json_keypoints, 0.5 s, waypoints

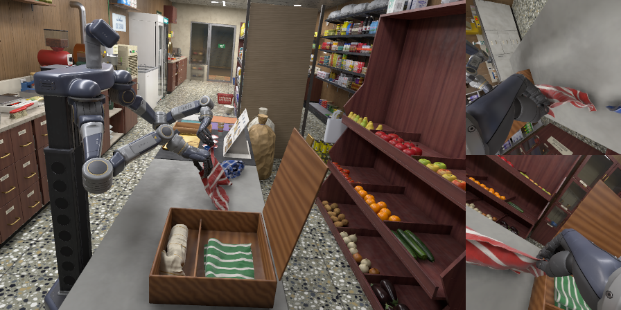R 536 -173 223, 31 10 -95, 95 -1 31, 0, tips 15 40 125, 21 51 126, 3 48 125, -13 47 122, -27 49 110. L 539 219 222, 62 -35 -71, 71 63 31, 0, tips 12 -41 124, 20 -51 126, 5 -47 126, -12 -47 121, -28 -49 109. Base. Camera 584 -1406 745, 4 94 -33, 100 -2 8
{"right": {"points": [499.0, -184.0, 336.8, 526.7, -172.4, 220.1, 545.7, -172.6, 226.3], "thumb": [15.2, 40.2, 124.6], "index": [21.4, 51.4, 125.9], "middle": [3.3, 47.5, 125.4], "ring": [-12.5, 47.1, 121.7], "little": [-27.5, 48.7, 109.6]}, "left": {"points": [464.9, 260.7, 307.2, 546.0, 225.1, 225.5, 531.7, 212.4, 219.4], "thumb": [12.0, -41.3, 123.9], "index": [19.8, -50.5, 125.6], "middle": [4.7, -47.4, 125.6], "ring": [-12.5, -46.9, 121.5], "little": [-27.9, -48.6, 109.2]}, "base": [0.0, 0.0, 0.000]}

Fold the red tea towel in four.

{"right": {"points": [484.8, -185.2, 327.1, 511.6, -174.6, 210.2, 530.6, -174.7, 216.2], "thumb": [17.5, 62.2, 115.3], "index": [19.6, 37.0, 119.8], "middle": [4.9, 41.4, 122.5], "ring": [-12.5, 47.0, 121.7], "little": [-27.4, 49.5, 109.5]}, "left": {"points": [450.0, 258.8, 297.4, 530.9, 223.1, 215.6, 516.6, 210.5, 209.4], "thumb": [17.2, -61.3, 115.7], "index": [19.3, -36.2, 119.9], "middle": [4.7, -40.9, 122.9], "ring": [-12.5, -47.3, 121.4]}}
